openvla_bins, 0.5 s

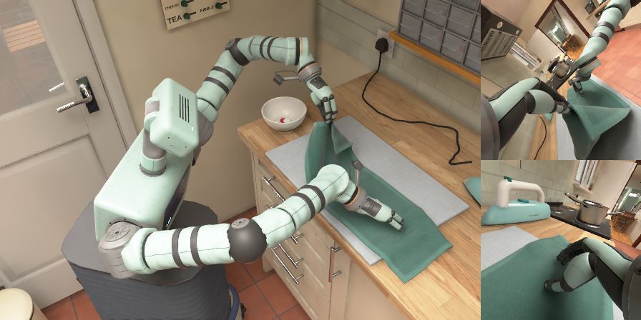R 390 154 1157, 56 39 74, 61 41 -68, 41, tips 13 11 105, 18 65 105, 3 65 105. L 235 -113 1209, 26 86 44, -47 -29 83, 0, tips 14 -37 105, 18 -47 106, 4 -44 106. Camera 960, -10 -73 -68

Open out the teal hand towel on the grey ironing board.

157 166 83 128 128 128 124 128 129 128 128 128 128 128 129 128 134 180 171 118 134 124 0 128 128 128 128 128 128 128 128 128
